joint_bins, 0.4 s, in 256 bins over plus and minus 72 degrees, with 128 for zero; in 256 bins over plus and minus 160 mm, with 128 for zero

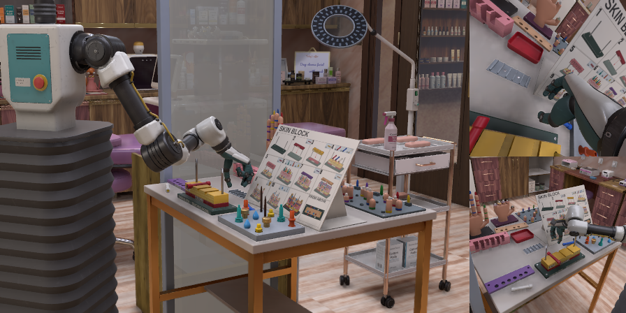R joints -5 31 100 0 -74 61, 397 -469 74, 0 1 -100, 62 -78 -1, 36, tips 15 20 125, 24 71 126, 6 71 125, -10 40 66, -21 39 60. Torso joints 438. Base. Camera -1681 -1116 588, 94 30 -19, 30 -95 0

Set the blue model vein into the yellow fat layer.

99 155 131 140 146 157 66 128 132 127 128 123 127 128 123 127 128 128 127 128 128 127 128 128 128 128
